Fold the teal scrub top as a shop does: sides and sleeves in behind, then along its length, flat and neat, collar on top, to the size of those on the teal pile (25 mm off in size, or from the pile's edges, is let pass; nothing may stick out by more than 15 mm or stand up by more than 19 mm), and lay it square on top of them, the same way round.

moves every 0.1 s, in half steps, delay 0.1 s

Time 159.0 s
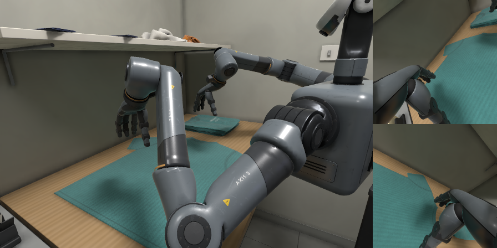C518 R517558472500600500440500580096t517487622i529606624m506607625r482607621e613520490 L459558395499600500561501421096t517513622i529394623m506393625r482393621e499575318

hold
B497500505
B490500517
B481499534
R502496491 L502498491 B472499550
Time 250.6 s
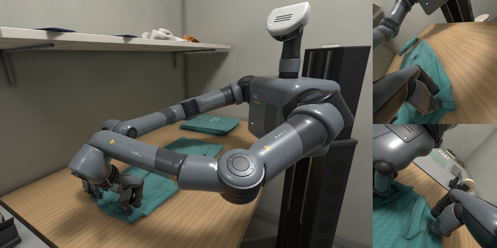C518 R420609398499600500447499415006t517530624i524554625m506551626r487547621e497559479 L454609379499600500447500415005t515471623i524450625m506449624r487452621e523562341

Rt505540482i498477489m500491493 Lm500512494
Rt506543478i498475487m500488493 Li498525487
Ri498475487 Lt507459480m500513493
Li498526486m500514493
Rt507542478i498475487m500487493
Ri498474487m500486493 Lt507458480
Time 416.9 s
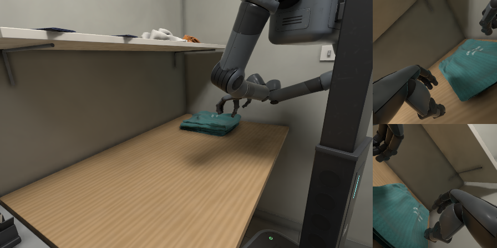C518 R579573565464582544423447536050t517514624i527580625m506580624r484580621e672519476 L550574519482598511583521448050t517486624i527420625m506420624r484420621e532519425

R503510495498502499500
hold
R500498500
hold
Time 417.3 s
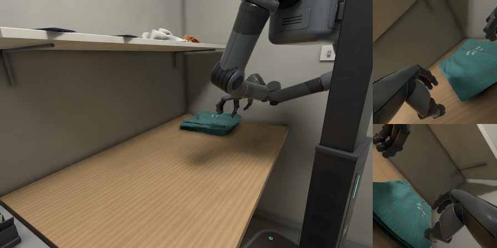C518 R580576564467584544423450539050t517514624i527580625m506580624r484580621e672519475 L550574519482598511583521448050t517486624i527420625m506420624r484420621e532518425

hold
R501498504
R506498515501506498500
R514498531499512496500
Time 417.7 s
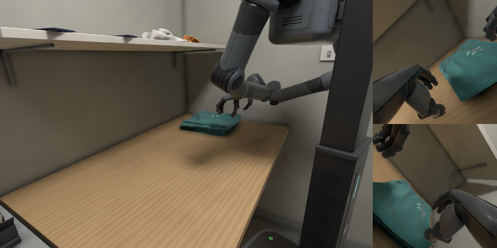C518 R580575565467584544423450539050t517514624i527580625m506580624r484580621e672519475 L550574519482598511583521448050t517486624i527420625m506420624r484420621e532518425

R524500543496516493500e492504508
R529502548494520491500e486506508
R528508542489520488500e481508507
R526514535482516488500e477510508
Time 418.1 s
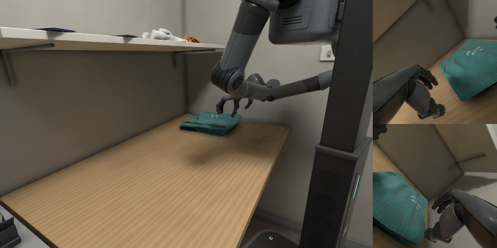C518 R585576573476586545426454549050t517514624i527580625m506580624r484580621e670520477 L550574519482598511583521448050t517486624i527420625m506420624r484420621e532518425

R516516521477508490500e476510510
R503518503475500490500e476508510
R491514488473492493500e478506510
R482510478474486496500e480506509
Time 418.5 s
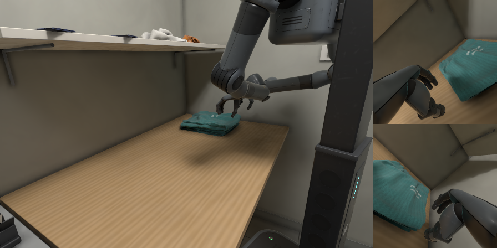C518 R589579577486594532426468560050t517514624i527580625m506580624r484580621e665521479 L550574519482598511583521448050t517486624i527420625m506420624r484420621e532519425

R475502474477482500500e482506509
R475498474482482503500e485504506
R478496479488484503500e489502505
R489496488e495502503
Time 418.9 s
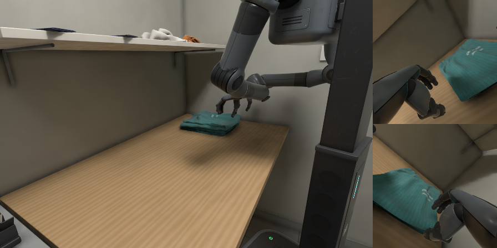C518 R584581571484598514419479555050t517514624i527580625m506580624r484580621e661523481 L550574519482598511583521448050t517486624i527420625m506420624r484420621e532519425

R497498497498498501500e499500502
Re501500502
hold
hold
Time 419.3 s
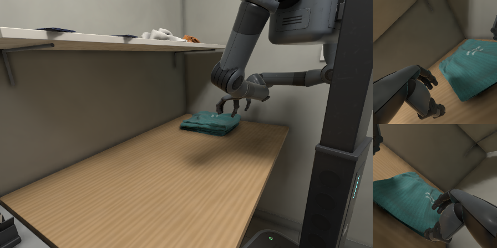C518 R582580570483598511417479552050t517514624i527580625m506580624r484580621e661523481 L550574519482598511583521448050t517486624i527420625m506420624r484420621e532518425

hold
Le481488515
Le464478530
Le462472535
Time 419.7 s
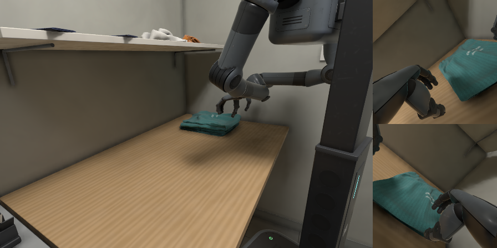C518 R582580570483598511417479552050t517514624i527580625m506580624r484580621e661523481 L550574519482598511583521448050t517486624i527420625m506420624r484420621e531518426

L499500502e465472534
R501502502 L503504510e485482531
R502504508501500502500 L509510518e507494527
R503506512 L513514528500500500500e515496533
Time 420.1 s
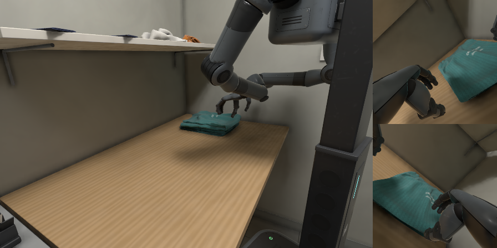C518 R582581570483598511417479552050t517514624i527580625m506580624r484580621e661523481 L551575520482598511583521448050t517486624i527420625m506420624r484420621e524513433

R504510514501500504500 L514518531501500502500e522496536
R502512516 L515522535501500504500e529498534
R502514516502500501500 L516524537
R502516514503498503500 L513526536502502501500
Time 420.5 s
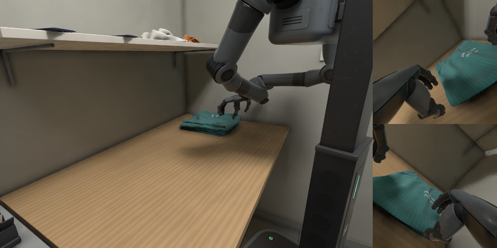C518 R583583574481597512418477552050t517514624i527580625m506580624r484580621e661523484 L554580528480597511583523449050t517486624i527420625m506420624r484420621e529512440

R501520512 L512526530
R501520510501500504500 L510528524503500503500
R500520508 L507530519
R500522508502500501500 L504530514502500501500
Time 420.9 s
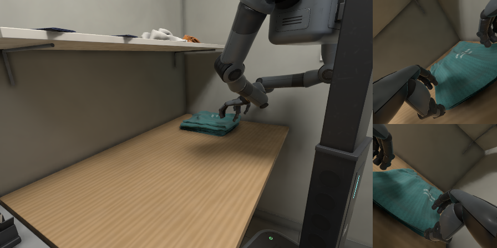C518 R583587576478597513418475551050t517514624i527580625m506580624r484580621e661522488 L556586534478597513582525449050t517486624i527420625m506420624r484420621e537512446

R498522507503500503500 L503530510502500501500e521494517
R497524505 L500528506503500503500e518490520
R499524502502500501500 L500526506e519492516
R499522502502500501500 L500524506
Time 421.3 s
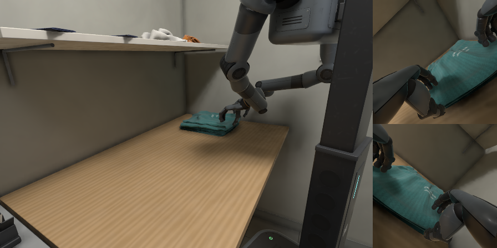C518 R583592578477596514418472551050t517514624i527580625m506580624r484580621e661522490 L557592536476596514582528449050t517486624i527420625m506420624r484420621e543511450

R501520502 L499522504501500502500
R501518502501500502500 L500518500
R500516500 L500514500
R498508501 L500508500
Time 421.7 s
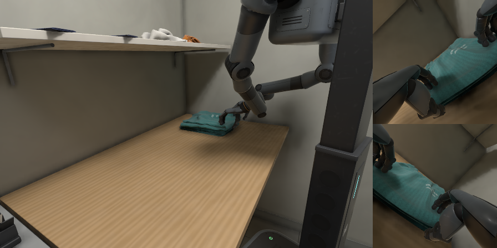C518 R583597578476596515419471551050t517514624i527580625m506580624r484580621e660522493 L557597537476596515581528449050t517486624i527420625m506420624r484420621e548511451

hold
hold
hold
R498504501497500497500 L496502501499500496500
R495506503494500491500 L495506503496500491500
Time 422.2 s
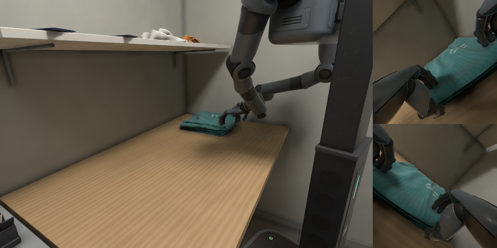C518 R582597578475596515419471551050t517514624i527580625m506580624r484580621e660522493 L556597537476596515581528449050t517486624i527420625m506420624r484420621e549511451

R495508503493500489500 L495506503493500489500
R497508503495500489500 L497506503494500491500
L498504501497500495500
hold
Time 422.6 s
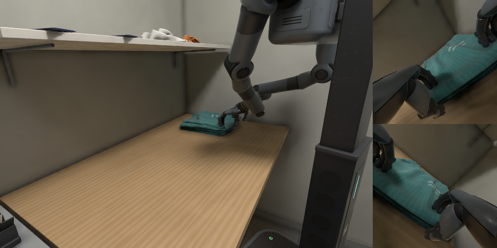C518 R582599579482598511417479552050t517514624i527580625m506580624r484580621e656522494 L556599538482598511583521448050t517486624i527420625m506420624r484420621e547511451

hold
hold
R498502501t500503500i500497500m500497500r500497500 L499500502t500497500i500503500m500503500r500503500
R494502502t500509500i499492500m500492500r501491500 L495502503t500492500i499508500m500508500r501509500
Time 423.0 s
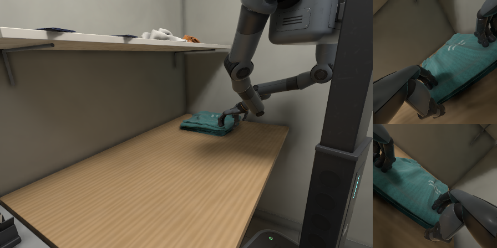C518 R582599579483598511417479552050t517514624i527580625m506580624r484580621e656522494 L556599537483598510583520448050t517486624i527420625m506420624r484420621e547511451

R494500502501500502500t500512500i499488500m500488500r501488500 Lt500488500i499512500m500512500r501512500
R495500503501500504500t500512500i499488500m500488500r501488499 L497500503503500503500t500488500i499512500m500512500r501512500
R497502503503500505500t500505499i500497500m500499500r500495499 L497500503503500505500t500493498i500504499m500502499r500505500
R497502503503500505500t501520494i499489497m500494498r500495500 L496500501503500505500t502477493i499513496m500507498r500506500
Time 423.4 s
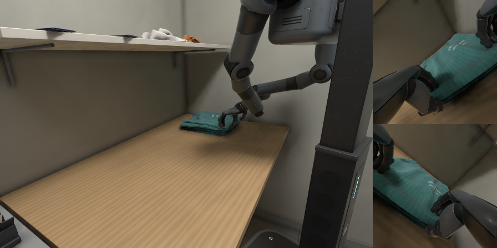C518 R580599579481598512417478552029t517524624i526569625m506570625r485569621e655522495 L555599538482598511583521448029t517476624i526431625m506431625r485431621e547511452

R499500502503500505500t503533486i498481493m500490496r500495500 L496500501503500505500t504465485i498520493m500511496r500505500
R495500503504500507500t504536483i498478492m500487496 L495500503504500507500t504466485i498521493m500512497e504496507
R494502502504500509500t503524488 Lt503477489r500503500e502494508
R496502501504500509500t503518492i499486495m500492498r500497500 Lt503482492i499515495r500503499
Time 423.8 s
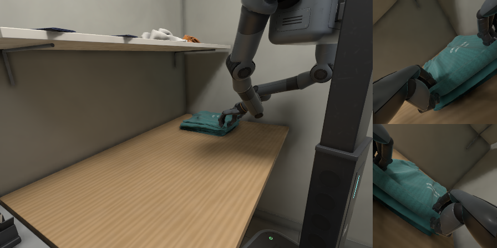C518 R579599580477596515418473551005t518542619i525561623m506564623r486563621e656522496 L554599539477596514582527449005t518458619i525438623m506437623r486437621e549510453

R501504502503500505500t502513495i499488496m500494498r500497500 L500502500500500500500t502486494i499513496m500507498r500504499
R501504502503500503500t501508498i499491498m500495499r500496500 Lt501493498i499510498m500505499
Rt500503500i499493499m500496500 Lt500497500i499507499m500503500r500504500
Rt500500501i500495499m500497500r500497500 Lt500500501i500505499
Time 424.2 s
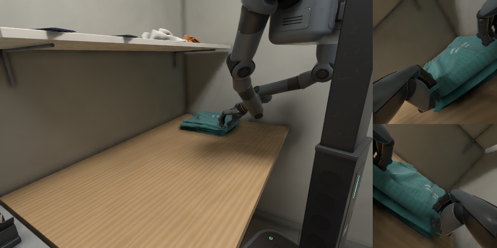C518 R579599580472594518420467550005t518541620i525562624m506563623r486561621e658521497 L554599539476596515581528449005t518459620i525438624m506437624r486440621e549510453

Rt500499501i500496499r500497500 Lt500500501i500504499r500503500
Rt500499501i500498500 Lt500501501i500503500m500502500r500503500
Rt500498501m500499500 Lt499501501i500502500m500501500
Ri500499500
Rm500499500r500498499 Lm500501500r500502499
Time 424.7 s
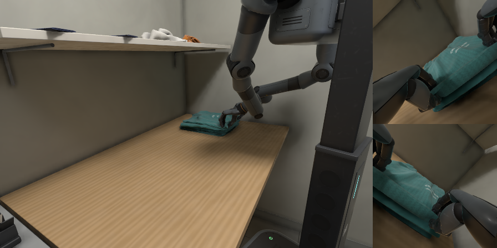C518 R579599581472594518420467550009t518536622i525560624m506562624r486558621e659521497 L554599539477596514581528449009t517465623i525440625m506439624r487443621e549510453

Rt499499500 Lt500499500
Rt500503499i500497499m500498499 Lt500495499i500504499m500502500
R500502500t501516495i499490497m500495498r500499500 L500500500t502483494i499511497m500506498r500502500
R502500499t503528487i499483493m500491496 L501500498t504470486i499518493m500510496
Rt505533482i498480491m500489495 Lt505464481i498522490m500512495
R500500500t505532483 L500500500t505465481i498522490
R500498500t505531483i498479491m500489496 L500498500r500503499
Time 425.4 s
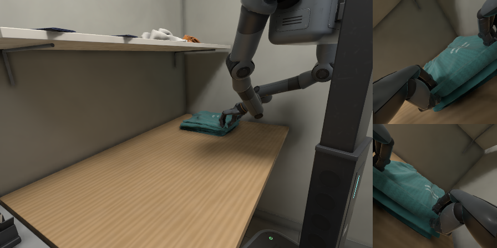C518 R579599581472594518420467550004t517540621i525559624m506561624r487557621e659521497 L554599539476596514581528449004t517462622i525442624m506441624r487444622e549510453

R502498499t505532483m500488496r500497500 L500496500t505465481i498523490m500512495
R502498499m500488495 L500496500
R500498500t505532482i498478490m500487495 L500496500m500513494r500503499
R500498500t505533482i498477490r500497499 Lt505464480i498524489r500504500
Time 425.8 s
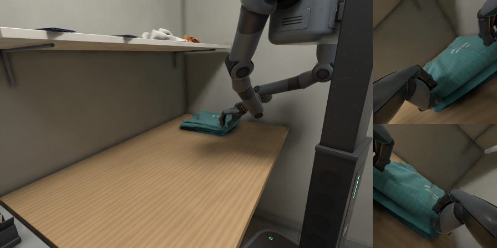C518 R579598580472594518420467550003t517540622i525559624m506560624r487557622e659521497 L554598539477596514581527449004t517462622i525442625m506441624r487445621e548510453

hold
Rr500497499
Ri498476489m500487494r500497499
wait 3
R498490501 L497492503
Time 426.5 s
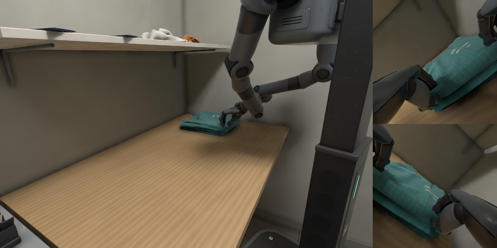C518 R579598580472594518420467550003t517540622i525559624m506560625r487555622e659521496 L554598539477596514581528449004t517462623i524442625m506442624r487446622e548510453

R495480503501500502500 L493482506501500502500
R493474506 L489476505503500503500
R491472506503500503500e493504489 L489474507
R489470507e493504489 L489472507502500501500r500502499
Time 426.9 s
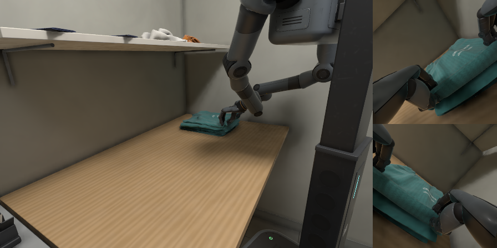C518 R578595581471594518420466550003t517540622i525559625m506559624r487555622e659522496 L552595540475596515581529449004t517462623i524442625m506442624r487446622e545509453

R487468505501500504500 L487470507501500504500
R487466507501502504500 L486466508501500504500
R488464509503502503500 L486464510503500503500
R488462509503500503500 L486464508503500505500
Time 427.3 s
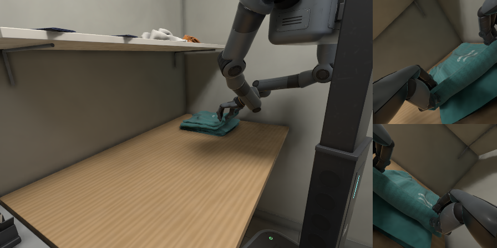C518 R575588583469593519421463550003t517540622i525559625m506559625r487555621e658522494 L550588541473595516580531449004t517462623i524442625m506442624r487447622e540508453

R486460508503500505500 L484464508503500505500
R486458508503500505500 L482462511503500505500e477484506
R484458510503500505500 L482460511503500505500
R483458513503500505500 L481458513503500505500
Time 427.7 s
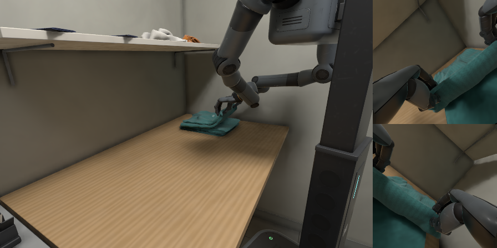C518 R572579584466591522423460549003t517540622i525559625m506559625r487555621e657522493 L546580544470594519579535450004t517462623i524442625m506442624r487447622e535506454

R481458513503500505500 L477458514502500506500
R478454512504500507500 L477458514503500505500
R478454512504500507500 L475458515504500507500
R479454514504500507500 L477456514504500507500
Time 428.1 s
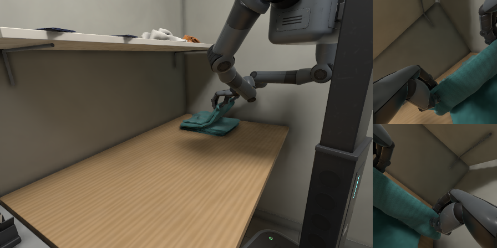C518 R568570587462589524425455548003t517540622i525559625m506559625r487554621e656522494 L541570547467592521578540451004t517462622i525442625m506442624r487447622e530503454

R481454513504500507500 L479454514504500507500e477482508
R486450510506500507500 L482454511504500507500e479482507
R491450506506500507500 L487454507504500507500e483484505
R496450501504500507500m500487494 L493450504504500507500e483486505
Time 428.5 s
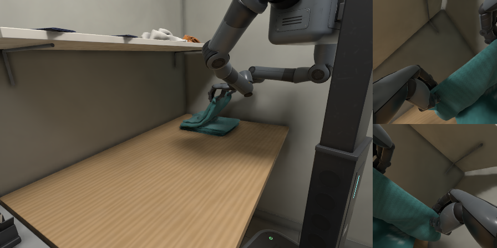C518 R564560590457586527427449546003t517540622i525559625m506559625r487554621e655523495 L537561550462589524576545452004t517462622i525442625m506442624r487447622e525500456

R499448498504500507500 L498448501506500507500e485486504
R503446497504500507500 L500444500506500509500m500513494
R505444497506500509500e506500490 L501444498504500509500
R505446495506500509500 L501448496504500509500
